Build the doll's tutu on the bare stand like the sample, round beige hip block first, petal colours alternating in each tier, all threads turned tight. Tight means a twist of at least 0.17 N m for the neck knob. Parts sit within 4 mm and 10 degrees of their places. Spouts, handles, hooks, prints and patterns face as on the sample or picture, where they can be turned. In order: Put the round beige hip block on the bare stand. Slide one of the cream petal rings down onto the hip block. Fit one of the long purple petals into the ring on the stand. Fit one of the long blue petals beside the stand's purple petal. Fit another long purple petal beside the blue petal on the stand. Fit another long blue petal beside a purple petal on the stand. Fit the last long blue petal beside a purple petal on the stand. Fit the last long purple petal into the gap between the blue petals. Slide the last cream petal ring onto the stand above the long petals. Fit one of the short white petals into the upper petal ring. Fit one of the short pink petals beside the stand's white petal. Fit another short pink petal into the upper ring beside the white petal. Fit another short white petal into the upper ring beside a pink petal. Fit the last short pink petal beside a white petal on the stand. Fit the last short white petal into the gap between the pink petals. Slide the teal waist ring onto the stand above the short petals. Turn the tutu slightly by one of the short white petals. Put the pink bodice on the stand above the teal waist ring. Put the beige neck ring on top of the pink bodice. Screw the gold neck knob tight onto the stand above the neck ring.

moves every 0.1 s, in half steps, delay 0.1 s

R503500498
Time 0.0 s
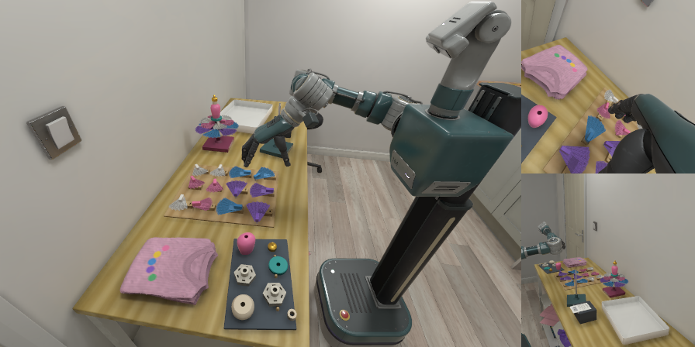C537 R507595387500600500400500500096t515488623i521606624m504606625r487607622l472604602e544563467

R503494498
R502482499e500484500
R500464497e500466500
R502450496e500454500
R503446498e500452500
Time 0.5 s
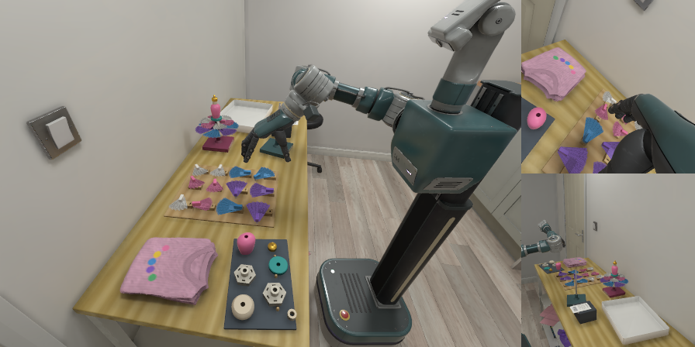C537 R507588386500600500400500500096t515488623i521606624m504606625r487607622l472604602e544557467

R503446498e500452500
R502452499e500454500
R502454499e500456500
R502462499e500460503
R503474498e500470503
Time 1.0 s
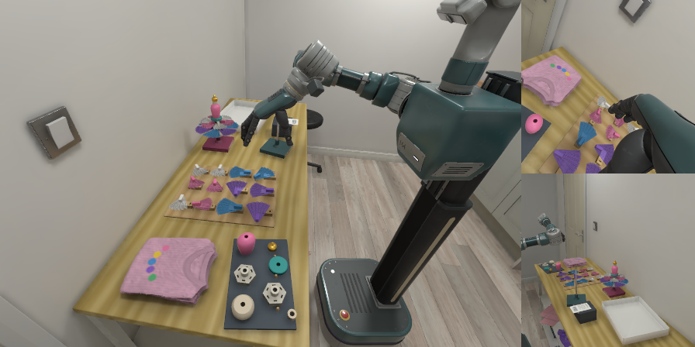C537 R507577387500600500400500500096t515488623i521606624m504606625r487607622l472604602e544547467

hold
hold
hold
hold
hold
B503502502
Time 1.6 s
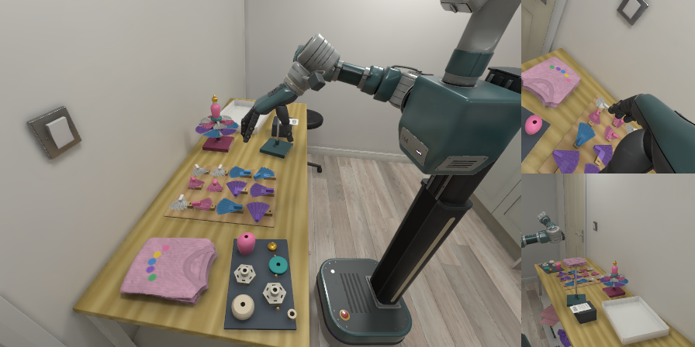C537 R507575387500600500400500500096t515488623i521606624m504606625r487607622l472604602e544543467

B511511509
B522523518
B531533526
B535536529
B531532526
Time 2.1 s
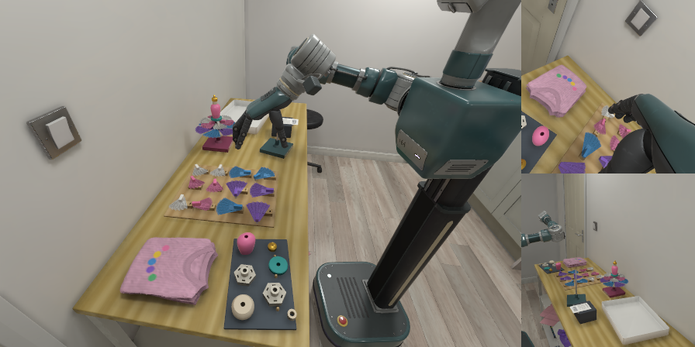C537 R499575369500600500400500495096t515488623i521606624m504606625r487607622l472604602e528543448

B521522517
B508509506
hold
hold
hold
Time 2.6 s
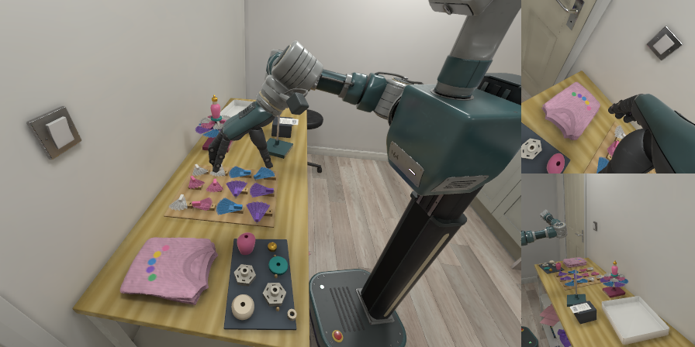C537 R493575356500600500400500491096t515488623i521606624m504606625r487607622l472604602e522543440

hold
R496504491
hold
hold
hold
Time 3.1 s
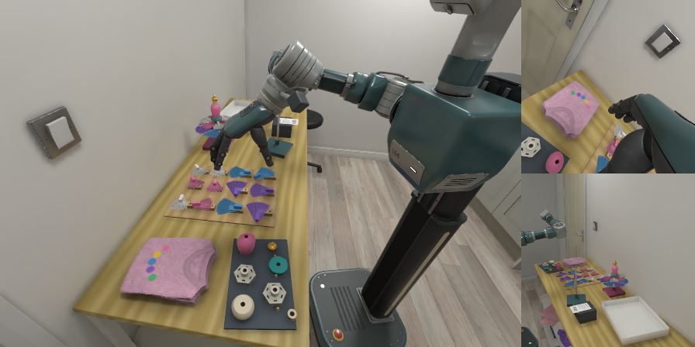C537 R492575356500600500400500491096t515488623i521606624m504606625r487607622l472604602e522543440

hold
hold
Rm500498500
Ri498500500m500481499r500489501l500498501
Ri496500500m500456485r500458494l502476507
Ri495500500m502444462r502436467l506446496
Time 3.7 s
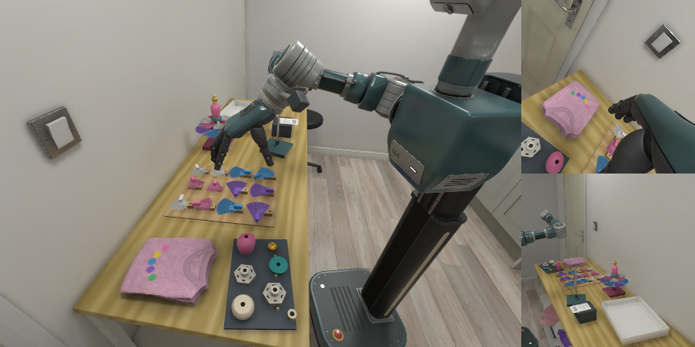C537 R492575356500600500400500491096t515488623i520606624m504595625r487600622l472603603e521543440

Rm502457456r503448447l507438468
Ri498500500m502481468r502475453l504461454
Rm501495486l501488464
Rm500499493r500500493l501500485
Ri500499500m500500495r500500497l501500494
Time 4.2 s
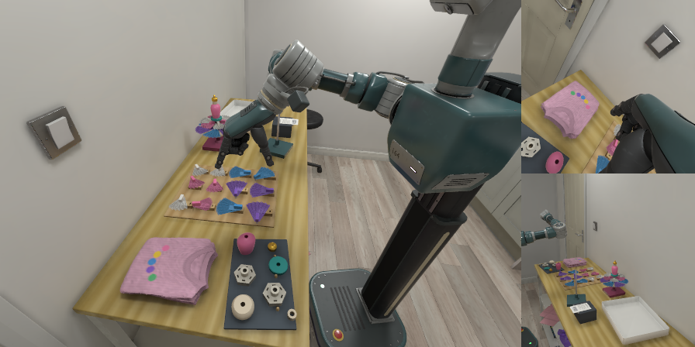C537 R492575356500600500400500491071t515488623i516605624m506544579r490540568l478539564e521543440

R502502496498502497500t500506501i499494501l501500496
R502506496490504490500t500511501i499489501
R499512496479510480500t500512501
R497518495467514470500t500506500i500493500
R496524491458518461500t499506500i500495500
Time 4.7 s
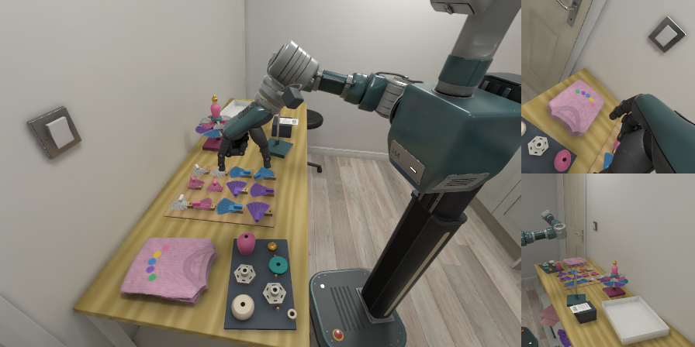C537 R492577355510599490401509495055t515499624i515594625m506544574r490540566l479539560e522548443

R495528489455520456500t500506501i501493501
R496528488456522455500t500517500i501484500m500500497r500501498l500500498
R498530490458524454500t500501500i500500501m501500500r500501500l501500500
R499530488461526451500i500504500m500500501l500500501
R499530488466528448500r500500501l500500501
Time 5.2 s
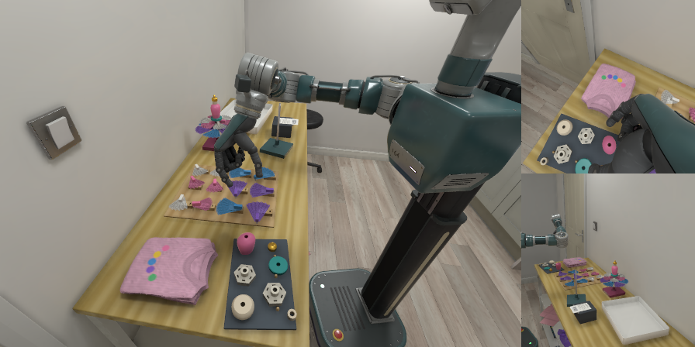C537 R492584352539577450412547503040t515509625i515585626m506544573r490540565l479539559e523564449

R499528488471530447500i500503499
R499528488471530447500
R502530489471530447500
R502530489472530446500
R504528488475530444500
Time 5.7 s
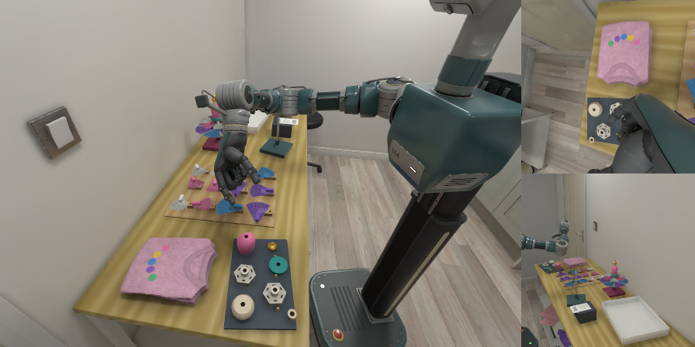C537 R492589348550541424441580505048t515504624i515590625m506544575r490540566l478539560e526575451

R504528488482530442500
R505528487484530443500
R505528487484530443500
R506526488483530441500
R506526488485530440500
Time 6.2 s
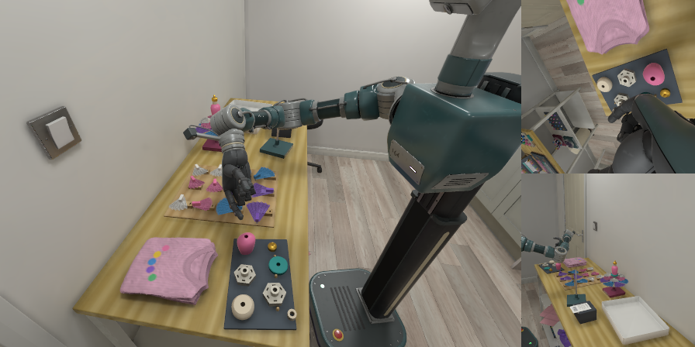C537 R492596345537503407489599499048t515504624i515590625m506544575r490540566l478539560e530588451

R508526487488528440500
R509524484488526440500
R509522484489526439500
R507522485491526438500
R508520487494526439500
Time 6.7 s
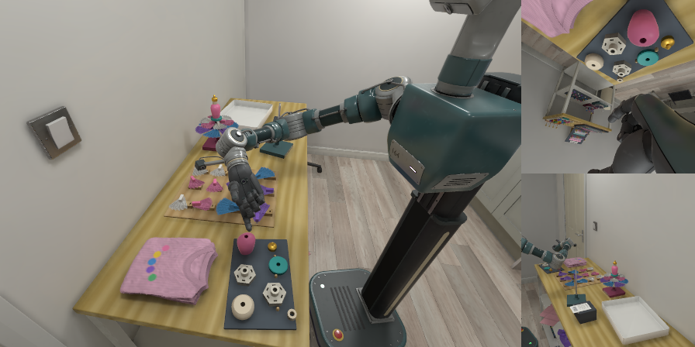C537 R492602341503479402544588482048t515504624i515590625m506544575r490540566l478539560e537600452

R509520484494526439500
R509520484494526439500
R509520484491526438500
R509518484491526438500
R507518485493524437500
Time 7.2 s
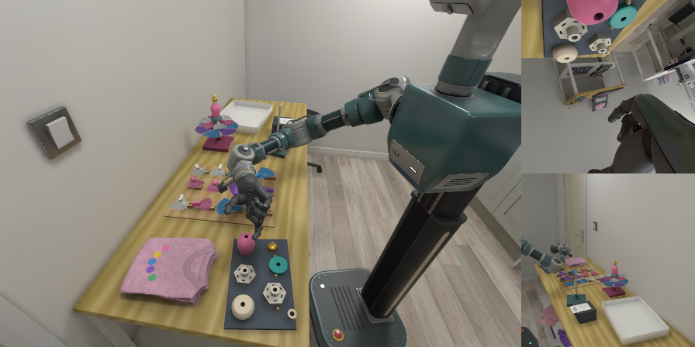C537 R492607338471480407575555465048t515504624i515590625m506544575r490540566l478539560e541606453

R507516485493524437500
R506516484494524439500
R507516483494524439500
R506516484494524436500
R506516484493524437500
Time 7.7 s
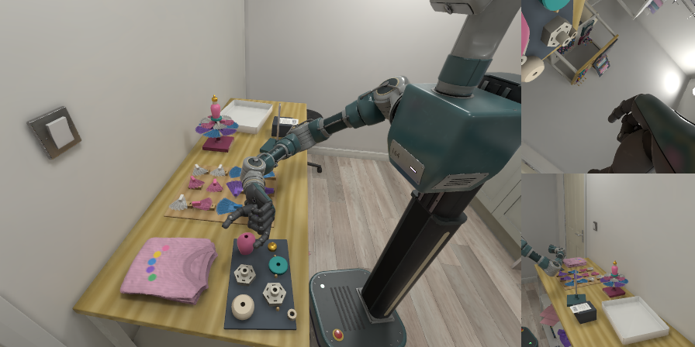C537 R493612334442502418582502442048t515504624i515590625m506544575r490540566l478539560e546610454

R503514483493524437500
R505514482491524438500
R503514483491526438500
R503514483491526438500
R500512483491526438500
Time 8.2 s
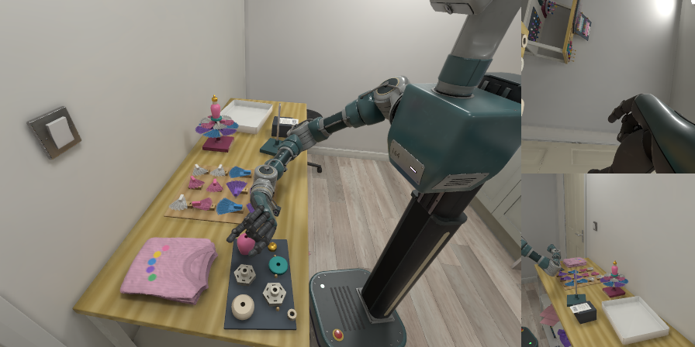C537 R493618331434532432554457428048t515504624i515590625m506544575r490540566l478539560e544608455

R502514482492526440500
R502516482492526440500
R500516483492528440500
R500516483492532440500
R500516483490534441500
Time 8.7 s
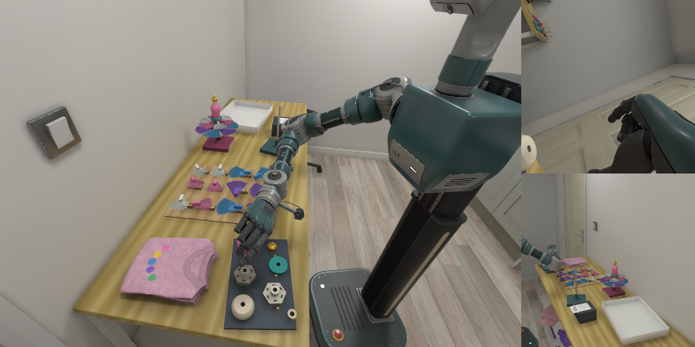C537 R492623328445561444504434425048t515504624i515590625m506544575r490540566l478539560e537600451

R500516483490536444500
R499516484490536444500
R497518485492536442500
R497518485493536444500
R499518484491538445500
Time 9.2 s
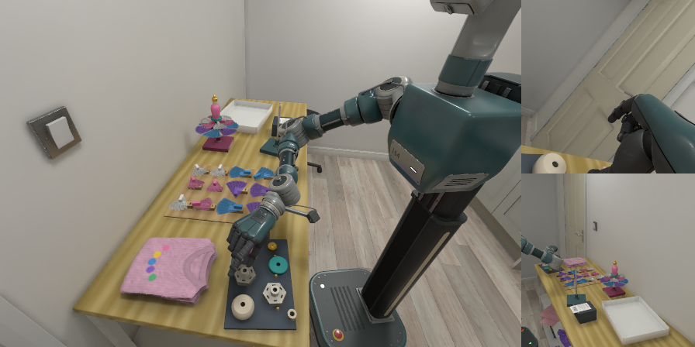C537 R492628324465581452447441439048t515504624i515590625m506544575r490540566l478539560e535603443

R499520484492540447500
R499522484494544450500e498520445
R497520482497546453500
R497522482498548452500
R498522487497546453500
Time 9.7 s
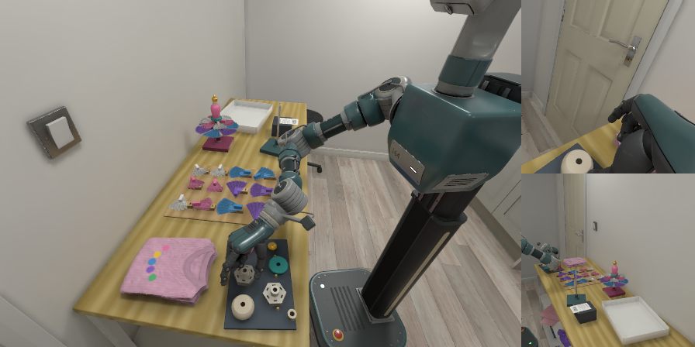C537 R492634320487589456409472470048t515504624i515590625m506544575r490540566l478539560e535609429

R498520490497544453500
R499526491498534465500
R500530490500518483500e503506473
R501526494501506494500
hold
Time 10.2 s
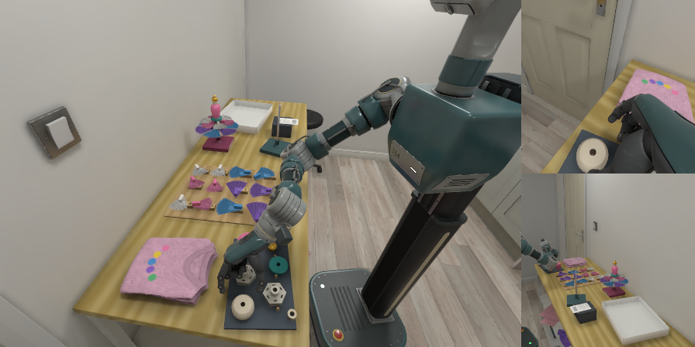C537 R492640318501590456400500498048t515504624i515590625m506544575r490540566l478539560e537612420

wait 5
R503498498
hold
hold
R502502496
R505520489
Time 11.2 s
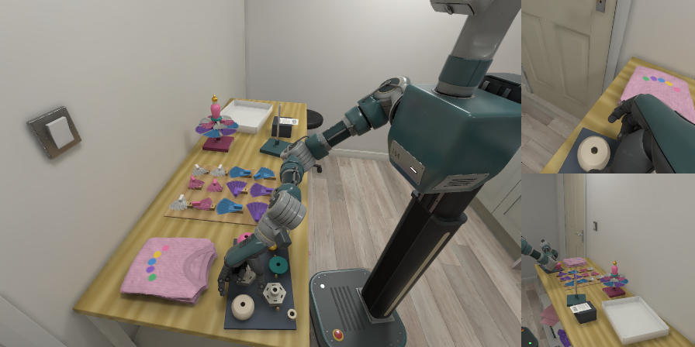C537 R492641318501590456400500499048t515504624i515590625m506544575r490540566l478539560e537612419

R507540483501502502500
R507544485
R504534492
R502528499
R502522499
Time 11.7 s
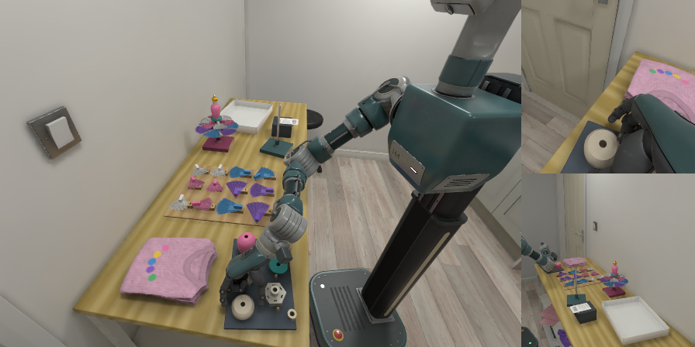C537 R493651315500590457400500499048t515504624i515590625m506544575r490540566l478539560e540615417

R502512499
R502504499
hold
hold
Rt500503500i500496500
Rt500508500i500491500
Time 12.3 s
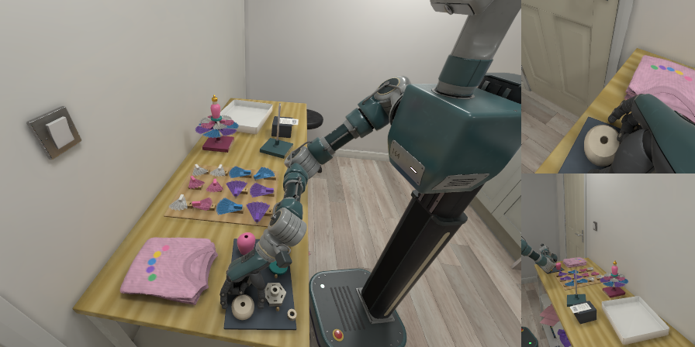C537 R493652315500590457400500499047t515504624i515589625m506544575r490540566l478539560e541616417

Rt500512500i500487500
Rt500511500i500495500
Rt500503500i500495500
Rt501505499i501492499m500500499
Rt502521496i503474495m500500497r500500497l500500498
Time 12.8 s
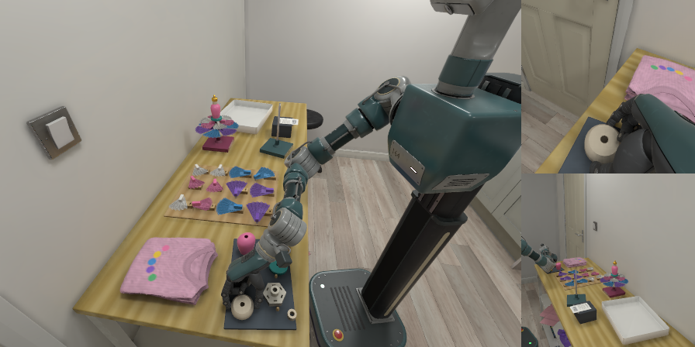C537 R493652315500590457400500499034t515512624i515580625m506544575r490540566l478539560e541616417

Rt503538490i504461488l501500497
R502496499t504542488i505460486m500500497r500500497
R502482499m500500497r500500497l501501497
R502460503t503536491i506466490m500500497r500500497e485482506
R500434524t501530493i505472493m500500497l500500498
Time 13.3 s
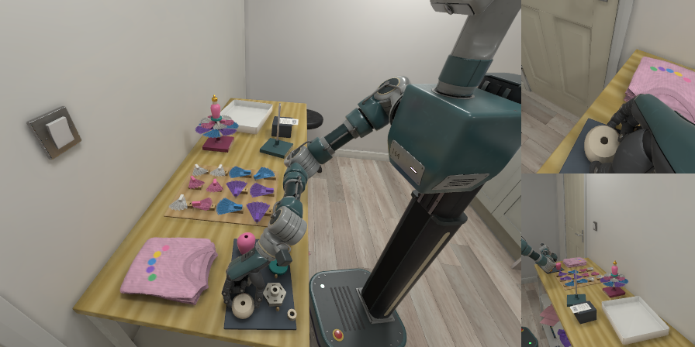C537 R493649316500590457400499499031t515514624i513577625m506544570r490540561l479540556e539615417

R497414548t500522496i504479496m500500497r500500497l500500498
R496408574t500516498i503484498m500500497l500500498
R495410591t500512499i501488499m500500497r500501497l500501498e483466580
R494416599t501509499i501490499m500500497l500501498e487462590
R495416601t501510499m500500497r500501498l500501498e494460589
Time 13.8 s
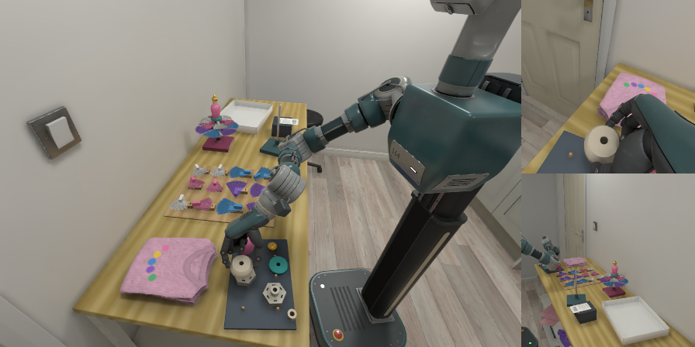C537 R491627335500590456400499500033t514513624i515578625m506544565r490541558l478541553e535607434

R495416601500498500500t501516498i501485498m500501498r500501499e499458586
R494416599t502522497i502479496l500501499e504456585
R494418599t502524496i502476495r499502499e507452583
R494418599
R494416599t502522496i503478495
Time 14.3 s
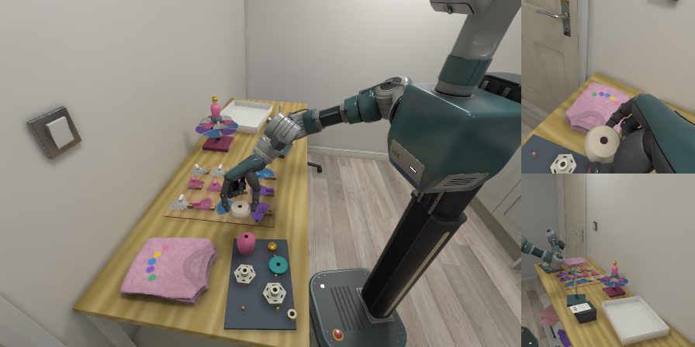C537 R489607358500590456400499499032t514513624i515577625m506545563r490542556l478542551e535598452

R494416599t502521497i503479496
R494416599i502480496
R494418599t502520497
R493416598t502521497
R493416598501504502500
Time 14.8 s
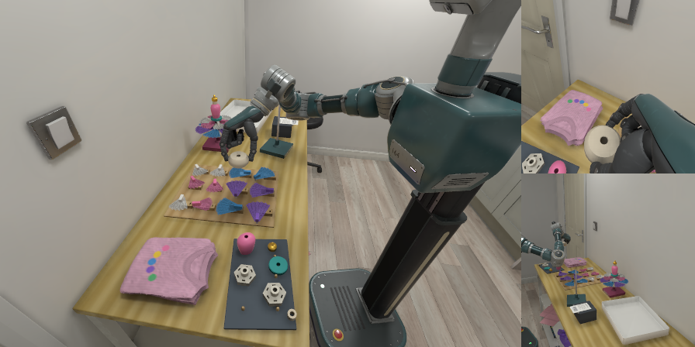C537 R487584388500590456400500499033t515513624i515577625m506545563r489543556l478542551e543583473

R495416598501516502500e533448550
R497418600502530499500t501520497i502481496e529448545
R502422601500542497500
R509432604499550498500
R526452607500554500500
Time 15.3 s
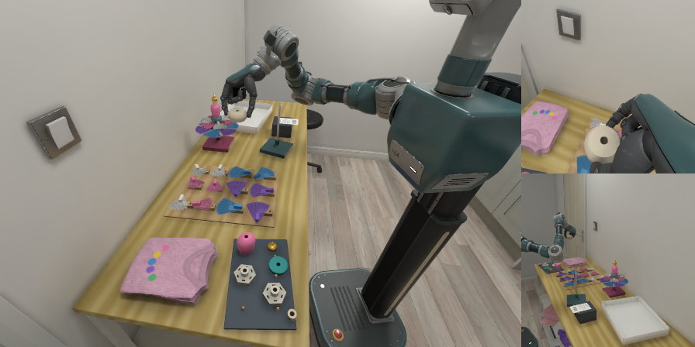C537 R486563414488590457404500528033t514513624i515577625m506545563r489543556l478542551e550570484

R543480611502556499500
R561506609502556499500
R571526604500556500500
R574536599500554500500
R576536598500554497500
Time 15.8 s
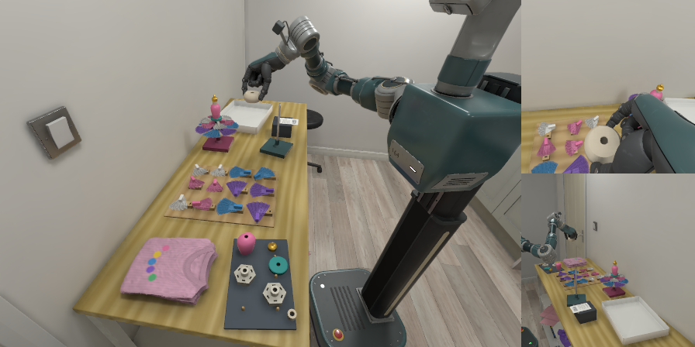C537 R499565443468589468429500570033t514513624i515577625m506545563r489543556l478542551e575563499

R575534597500554497500
R574534595500556497500e651404514
R572536596499556498500e640410495
R572536599500556500500e625428483
R573536600500556500500e610444476
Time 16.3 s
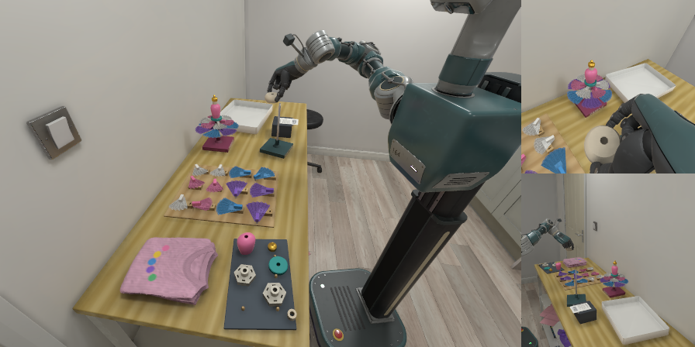C537 R518574470457589486471501596033t514513624i515577625m506545563r489543556l478542551e611542502

R572534599500554500500
R572534599499556498500
R569534596499554498500
R564534595502544499500
R555536589502532499500
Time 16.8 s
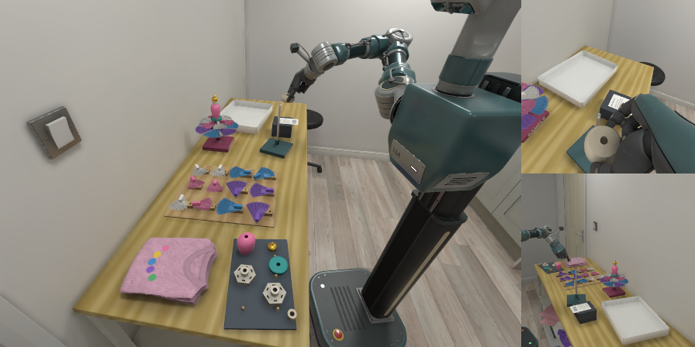C537 R534583494455589505514502599033t514513624i515577625m506545563r489543556l478542551e628534496

R534532566502518499500
R513526540
R500514517
R498504504500500500500
hold
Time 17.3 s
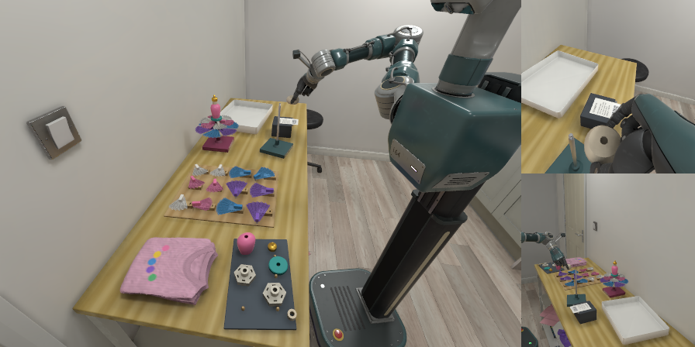C537 R541589508456589510525501597033t514513624i515577625m506545563r489543556l478542551e635531493

hold
hold
hold
R497500495
hold
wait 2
